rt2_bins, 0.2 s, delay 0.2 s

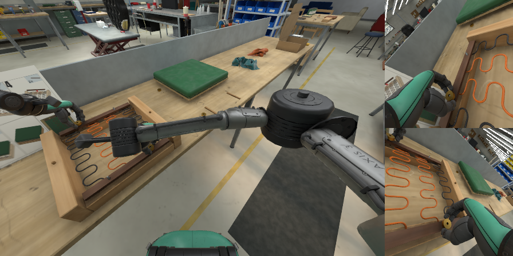R 419 152 83, 4 -1 -100, 99 9 4, 23, tips 15 27 124, 24 65 125, 6 66 125, -10 41 57, -22 41 52. L 544 490 82, 2 0 -100, -100 -6 -2, 24, tips 14 -28 124, 24 -66 125, 6 -66 125, -10 -43 56, -22 -42 50. Base. Head 0 38. Camera 153 1 466, 68 0 -73, 0 -100 0

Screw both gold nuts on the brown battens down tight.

0 127 128 128 127 129 204 182 128 128 129 128 129 128 128 128 128 128 127 130 127 128 131 129 128 128 129 128 203 186 128 128 128 128 128 128 128 128 128 128 128 128 128 128 128 128 128 128 128 128
